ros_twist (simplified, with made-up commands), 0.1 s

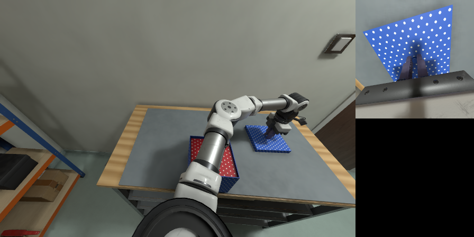R 723 -449 43, 0 2 -100, -100 -2 0, 13. Base. Camera 252 7 587, 72 6 -69, 8 -100 0

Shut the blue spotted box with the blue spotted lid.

twist: {linear: {x: -0.024, y: 0.048, z: 0.130}, angular: {x: 0.00, y: 0.00, z: 0.00}}
gripper: {position: 0.000}
cmd_vel: {linear: {x: 0.000, y: 0.000}, angular: {z: 0.00}}
